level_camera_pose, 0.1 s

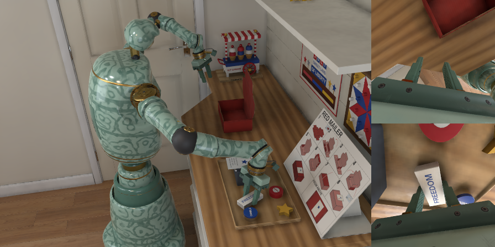R 167 1050 1107, -18 98 -13, 58 0 -82, 39. L 44 890 1866, 24 97 -7, -61 9 -79, 45. Base. Camera 1072, -4 53 85, 100 8 0
R542763527482598487558500418039 L511723717524597493439509421045 B500500500

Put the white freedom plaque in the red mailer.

R542760527482598487558500418029
